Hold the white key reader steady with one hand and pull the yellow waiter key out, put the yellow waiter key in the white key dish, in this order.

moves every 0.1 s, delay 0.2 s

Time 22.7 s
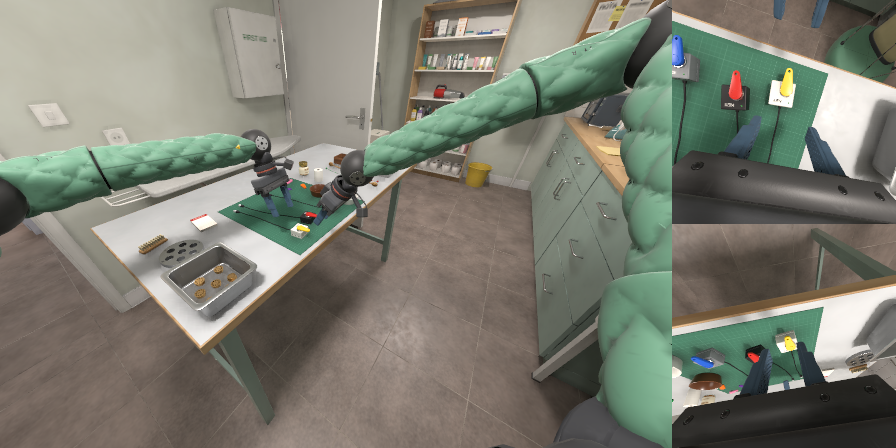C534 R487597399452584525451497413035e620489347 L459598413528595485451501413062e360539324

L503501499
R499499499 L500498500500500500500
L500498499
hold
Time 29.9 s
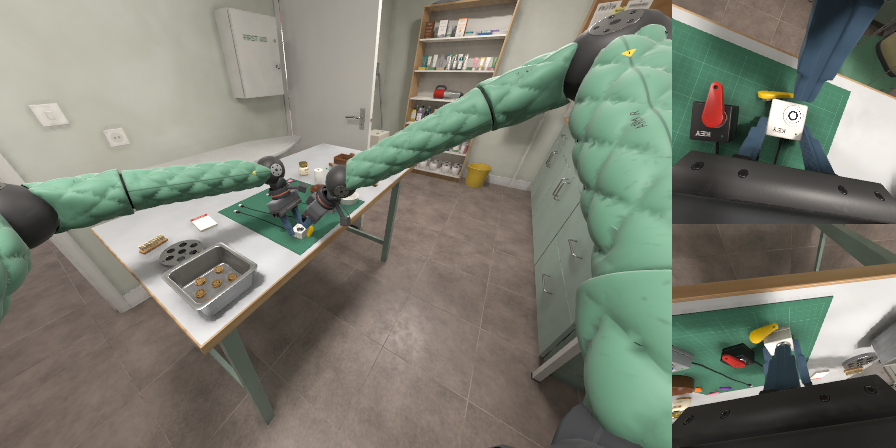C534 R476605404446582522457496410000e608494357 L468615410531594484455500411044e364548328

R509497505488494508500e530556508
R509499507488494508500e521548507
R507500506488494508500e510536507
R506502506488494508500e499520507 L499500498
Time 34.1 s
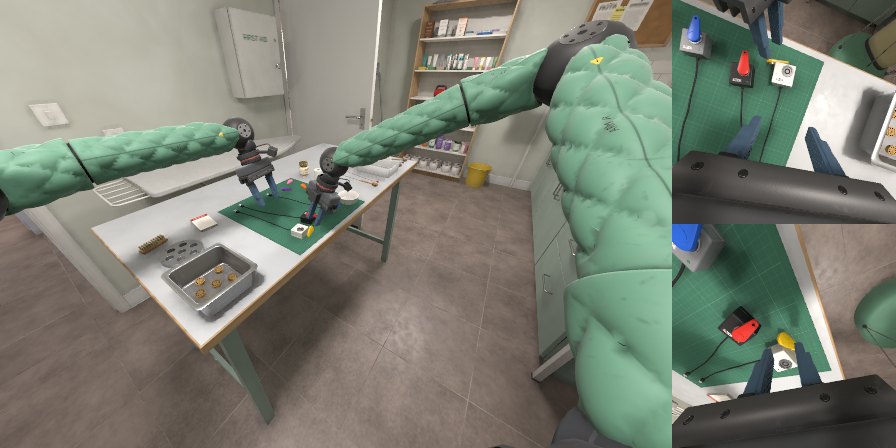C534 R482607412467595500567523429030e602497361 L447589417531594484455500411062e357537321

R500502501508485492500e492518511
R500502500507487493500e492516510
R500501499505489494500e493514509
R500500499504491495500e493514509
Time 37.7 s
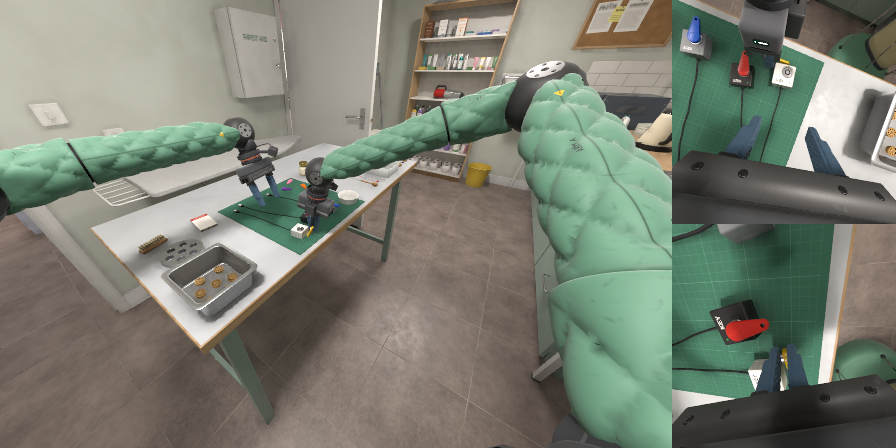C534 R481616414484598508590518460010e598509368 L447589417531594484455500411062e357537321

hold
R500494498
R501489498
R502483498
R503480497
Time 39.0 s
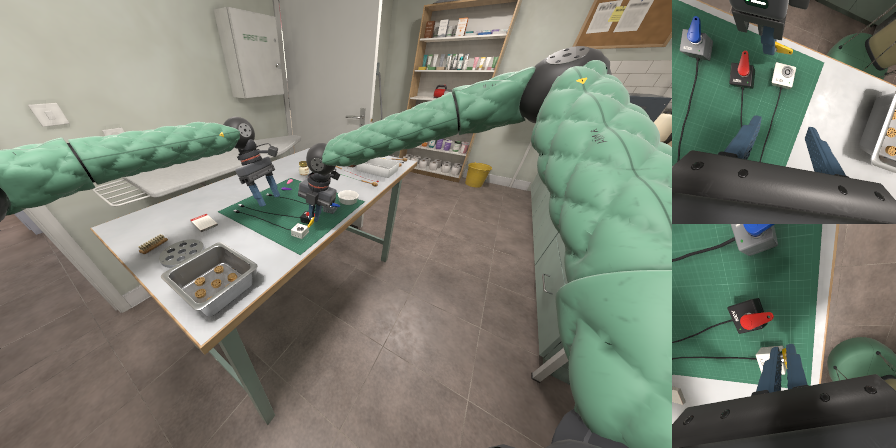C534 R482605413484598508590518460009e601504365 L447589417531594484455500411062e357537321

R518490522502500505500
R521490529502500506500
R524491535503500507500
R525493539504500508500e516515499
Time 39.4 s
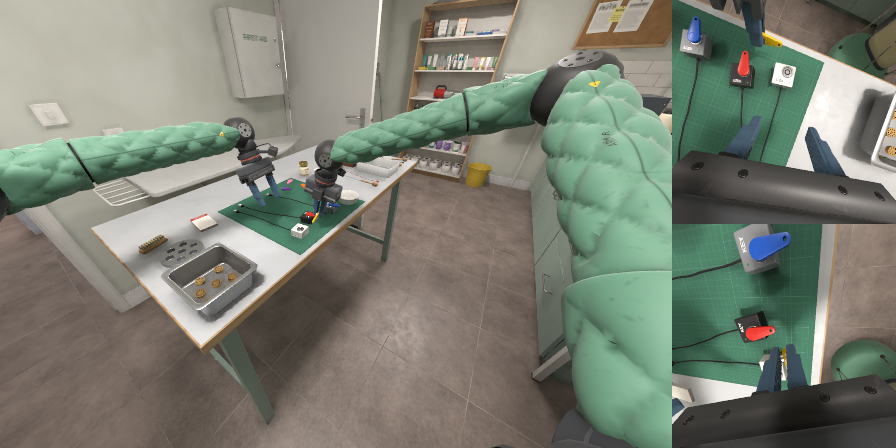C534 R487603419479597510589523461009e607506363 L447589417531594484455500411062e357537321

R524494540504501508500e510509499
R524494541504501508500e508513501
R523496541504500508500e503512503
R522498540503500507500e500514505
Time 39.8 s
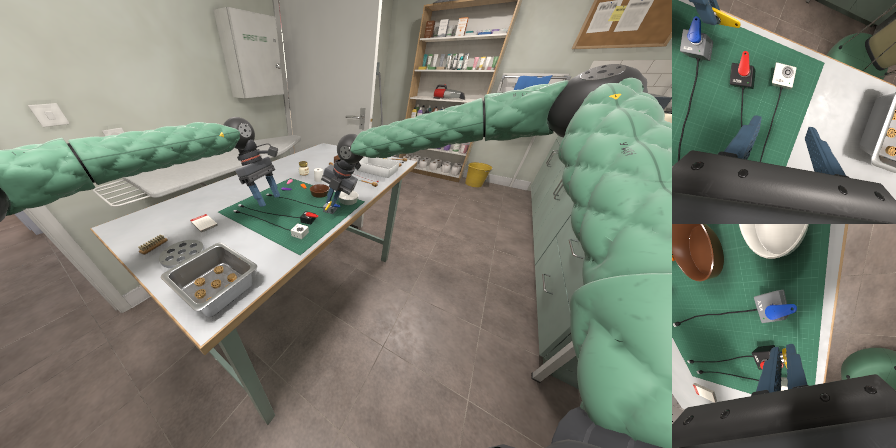C534 R497601436468594514585535462009e616510360 L447589417530594484455500411062e357537321

R521498542504500507500e497514507
R520501541504500508500e496519509
R518502538503501506500e493521511
R515504532502501504500e487516512
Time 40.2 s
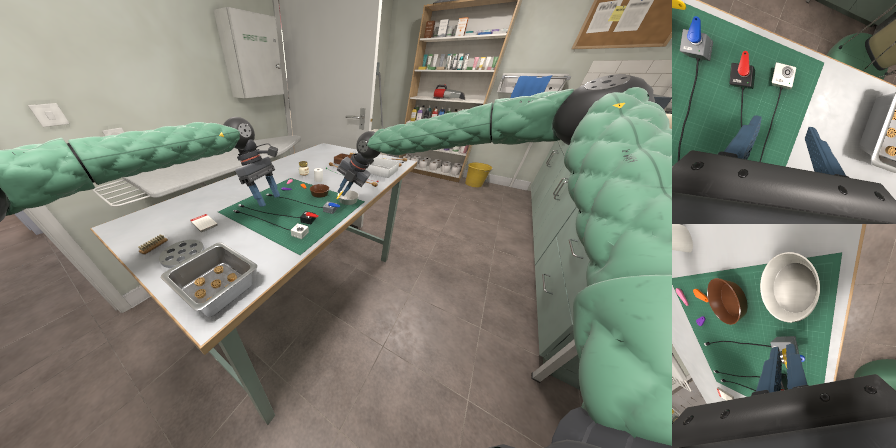C534 R508600455458589519581546464009e620514360 L447589417530594484455500411062e357537321

R509503523e482507511
R506502515e482504510
R503500506501500500500e486505509
hold
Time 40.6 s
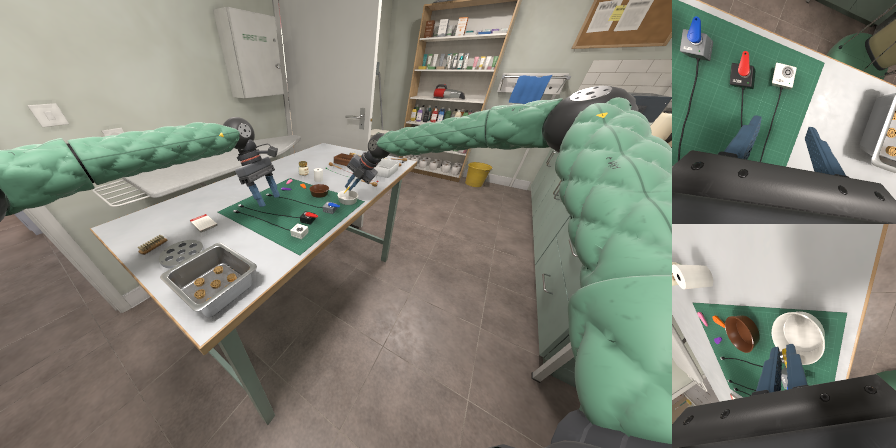C534 R514603469451585521577553465009e618517362 L447589416530594484455500411062e356537321

hold
hold
R499498499
hold
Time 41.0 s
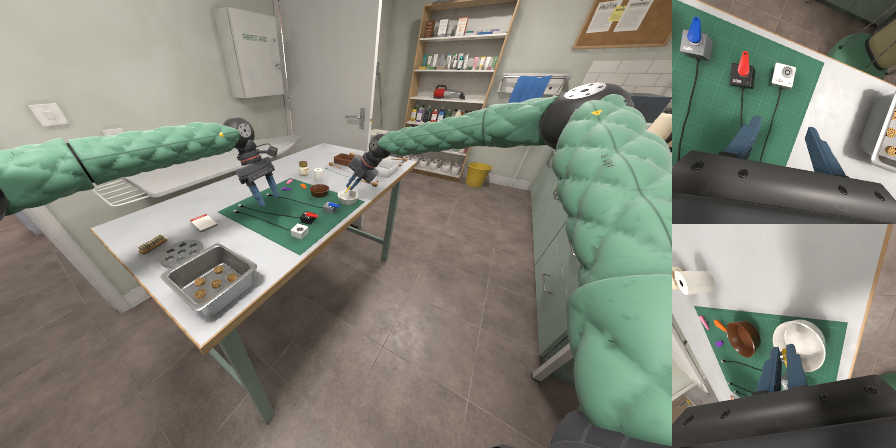C534 R516603471451585522577553465009e617516362 L447589416530594484455500411062e357537321

R498497498
hold
hold
hold
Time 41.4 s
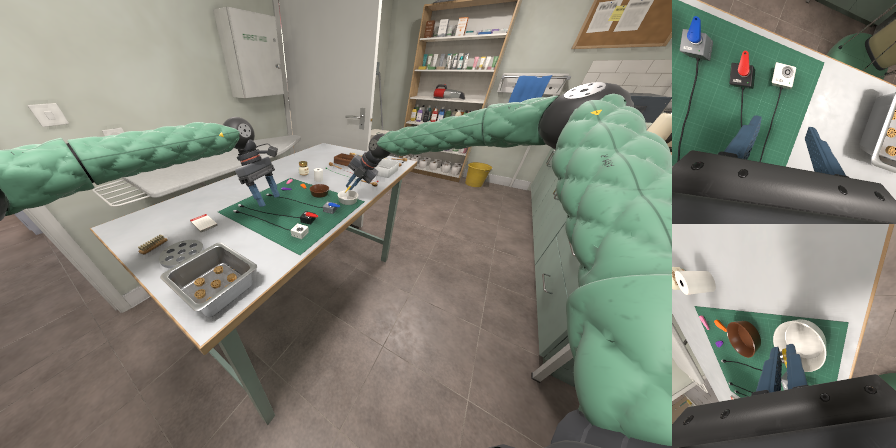C534 R515603471451585522577553465009e617516362 L447589416530594484455500411062e357537321

R498505499e488509509
R496512500e483508511
R495517501e479507512
R495518501e478506512
R496515500e480507511
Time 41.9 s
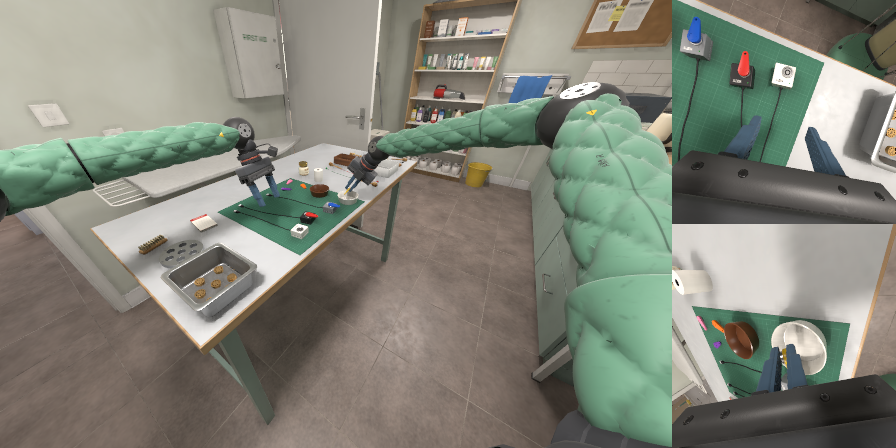C534 R514606472451585522577553465009e615516363 L447589417530594484455500411062e357537321

R498510499e484507509
R499506499e486507508
R498502499
hold
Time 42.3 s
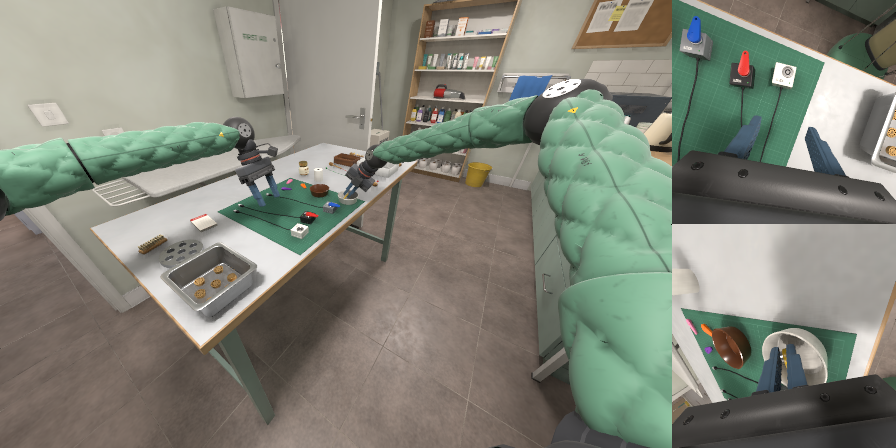C534 R513614472451585522577553465009e610515365 L447589416531594484455500411062e357537321

hold
hold
hold
hold
R500498498
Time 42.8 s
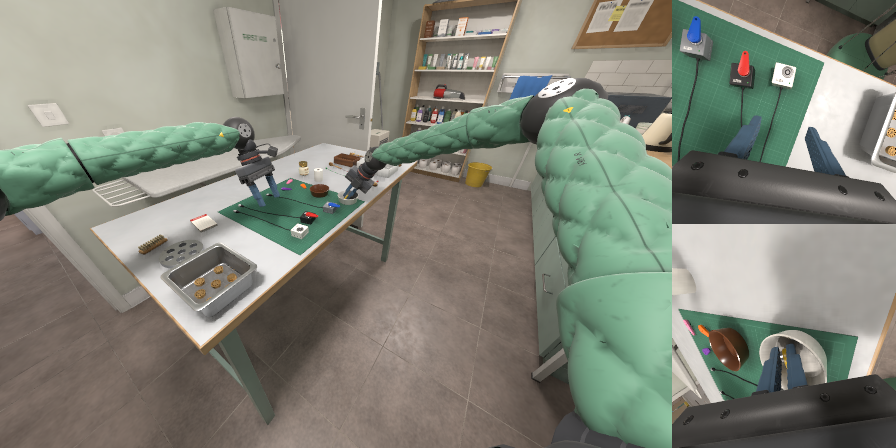C534 R513615472451585522577553465009e609515366 L447589416530594484455500411062e357537321

hold
hold
R500498499
hold
hold
R499498498500500500507
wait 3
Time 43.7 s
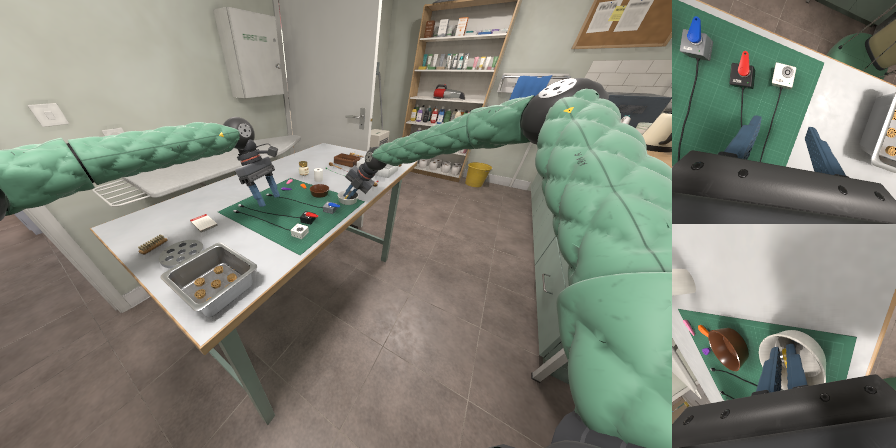C534 R513615472451584522577554465016e609515366 L447589416530594484455500411062e357537321

R501497498
R502495498
R504491497
R505485496
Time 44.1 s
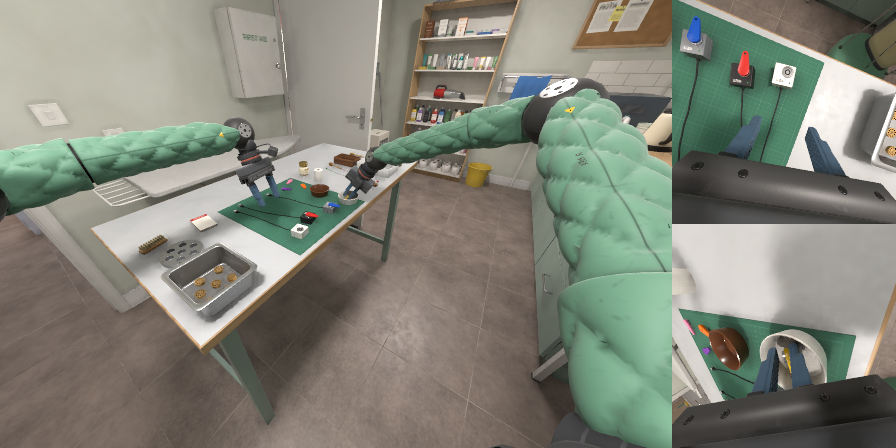C534 R513614472451585522577553465016e609515365 L447590417530594484455500411062e357537321

R508478495
R511470494
R513465493e505491494
R512462493e503489494
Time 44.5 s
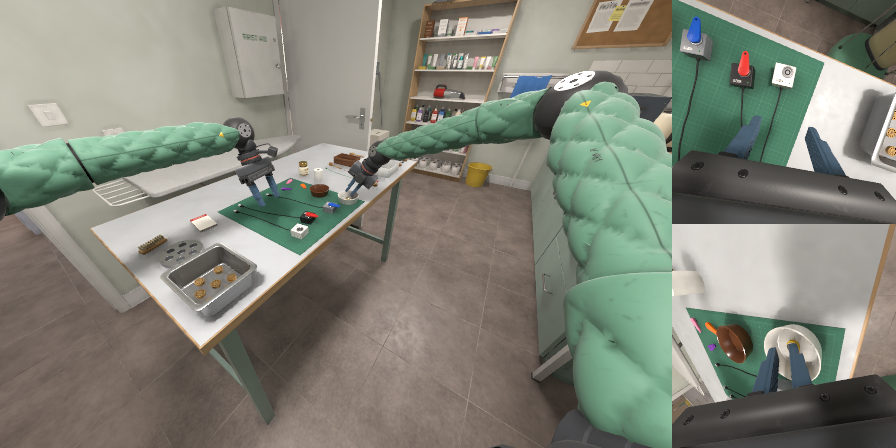C534 R516608471451585522577553465016e612512363 L447589416531594484455500411062e357537321

R510464494
R508472495
R505484496
R502492498
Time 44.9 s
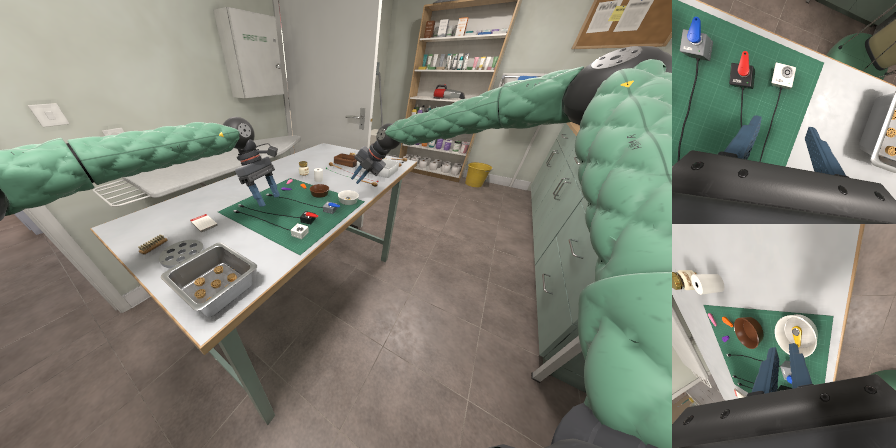C534 R522593469451584522577554465016e618504357 L447589417531594484455500411062e357537321

hold
hold
hold
hold
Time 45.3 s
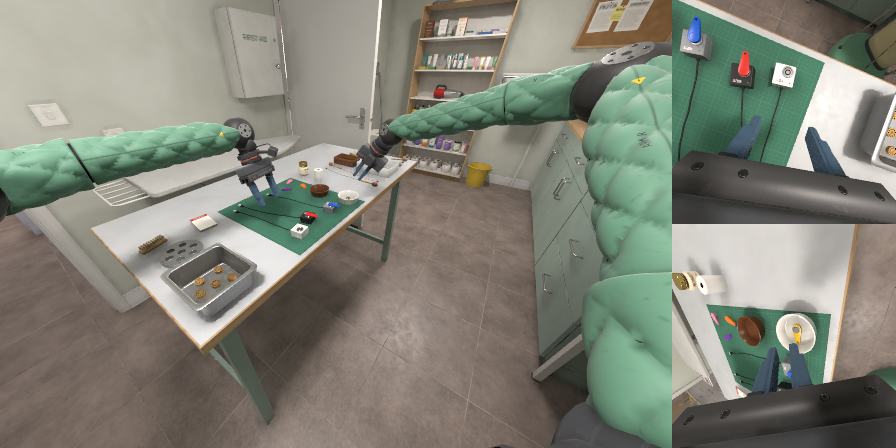C534 R523590468451585522577553465016e619503356 L447589417530594484455500411062e357537321

hold
hold
hold
hold
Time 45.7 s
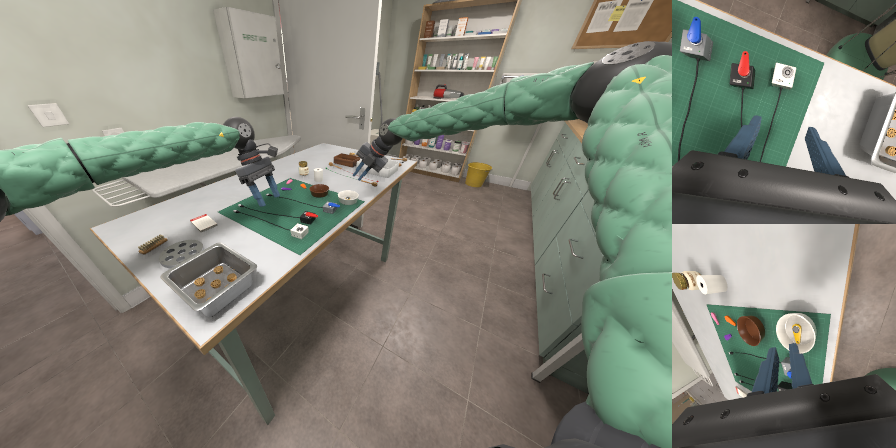C534 R523590468451585522577553465016e619503356 L447589417530594484455500411062e357537321

hold
hold
hold
hold
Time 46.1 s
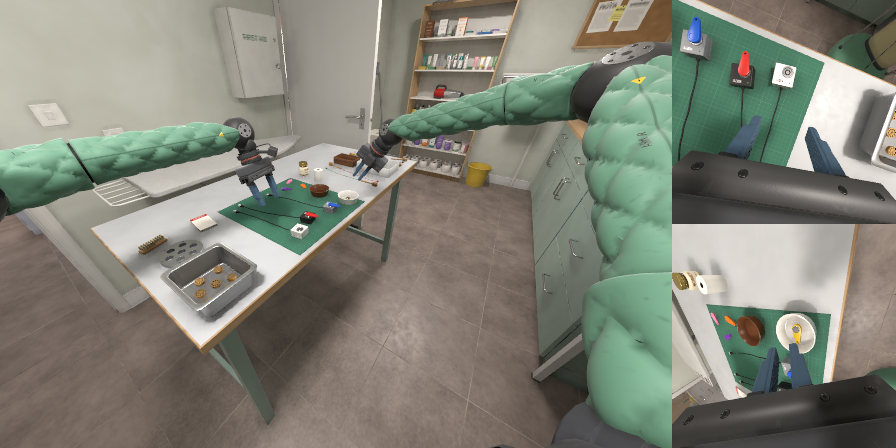C534 R523590468451585522577553465016e619503356 L447589417530594484455500411062e357537321

hold
hold
hold
hold
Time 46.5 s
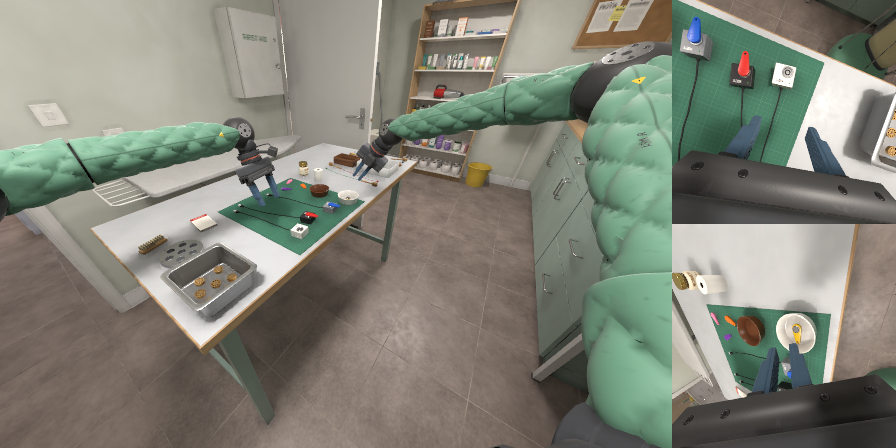C534 R523590468451585522577553465016e619503356 L447589417530594484455500411062e357537321

done
